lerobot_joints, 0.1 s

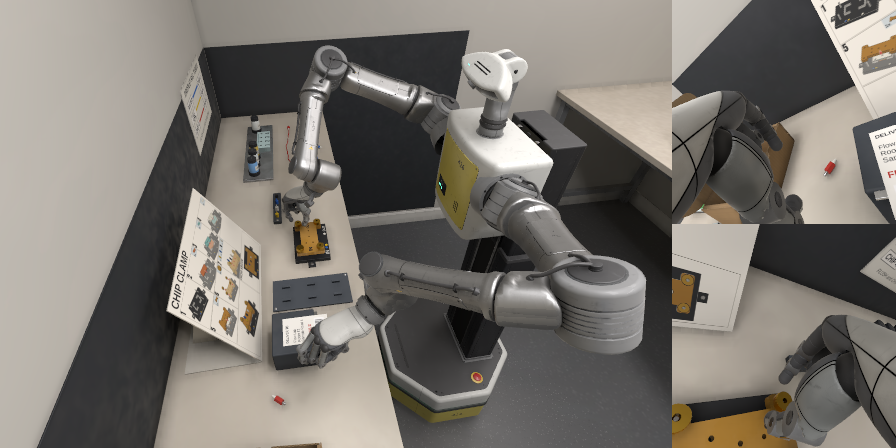R joints 110 40 -109 104 -105 77 -54, 586 -97 85, 0 0 -100, 80 -61 0, 19, tips 14 26 134, 17 76 136, 7 47 80, -11 44 71. L joints 113 95 -122 128 -144 58 -82, 565 419 143, 32 11 -94, -89 -32 -34, 34, tips 14 -16 125, 16 -86 127, 7 -47 80, -11 -43 71. Torso joints 727. Base. Camera 571 818 891, -9 -73 -67, -99 14 -2
{"right_j1.pos": 109.9, "right_j2.pos": 39.6, "right_j3.pos": -109.4, "right_j4.pos": 104.0, "right_j5.pos": -104.9, "right_j6.pos": 76.7, "right_j7.pos": -54.2, "right_grip.pos": 19, "right_thumb_x.pos": 14.5, "right_thumb_y.pos": 25.8, "right_thumb_z.pos": 134.1, "right_index_x.pos": 16.7, "right_index_y.pos": 75.8, "right_index_z.pos": 135.7, "right_middle_x.pos": 6.6, "right_middle_y.pos": 46.9, "right_middle_z.pos": 79.9, "right_ring_x.pos": -10.9, "right_ring_y.pos": 43.8, "right_ring_z.pos": 71.4, "left_j1.pos": 113.2, "left_j2.pos": 95.2, "left_j3.pos": -122.0, "left_j4.pos": 128.1, "left_j5.pos": -144.0, "left_j6.pos": 57.7, "left_j7.pos": -82.1, "left_grip.pos": 33, "left_thumb_x.pos": 13.7, "left_thumb_y.pos": -16.2, "left_thumb_z.pos": 125.4, "left_index_x.pos": 16.1, "left_index_y.pos": -85.6, "left_index_z.pos": 126.5, "left_middle_x.pos": 6.6, "left_middle_y.pos": -47.2, "left_middle_z.pos": 80.0, "left_ring_x.pos": -10.6, "left_ring_y.pos": -43.2, "left_ring_z.pos": 70.8, "t1.pos": 726.9, "forward.pos": 0.0, "left.pos": 0.0, "turn_left.pos": 0.0}

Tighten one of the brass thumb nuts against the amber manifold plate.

{"right_j1.pos": 109.6, "right_j2.pos": 47.7, "right_j3.pos": -110.6, "right_j4.pos": 111.6, "right_j5.pos": -115.7, "right_j6.pos": 63.0, "right_j7.pos": -71.4, "right_grip.pos": 19, "right_thumb_x.pos": 14.8, "right_thumb_y.pos": 25.5, "right_thumb_z.pos": 134.4, "right_index_x.pos": 16.6, "right_index_y.pos": 75.3, "right_index_z.pos": 135.7, "right_middle_x.pos": 6.3, "right_middle_y.pos": 47.2, "right_middle_z.pos": 79.3, "right_ring_x.pos": -10.9, "right_ring_y.pos": 43.7, "right_ring_z.pos": 71.5, "left_j1.pos": 113.1, "left_j2.pos": 95.2, "left_j3.pos": -122.0, "left_j4.pos": 128.1, "left_j5.pos": -144.0, "left_j6.pos": 57.7, "left_j7.pos": -82.1, "left_grip.pos": 33, "left_thumb_x.pos": 13.4, "left_thumb_y.pos": -15.5, "left_thumb_z.pos": 125.5, "left_index_x.pos": 16.3, "left_index_y.pos": -85.3, "left_index_z.pos": 126.0, "left_middle_x.pos": 6.6, "left_middle_y.pos": -47.2, "left_middle_z.pos": 80.1, "left_ring_x.pos": -10.6, "left_ring_y.pos": -43.2, "left_ring_z.pos": 70.4, "t1.pos": 726.8, "forward.pos": 0.0, "left.pos": 0.0, "turn_left.pos": 0.0}
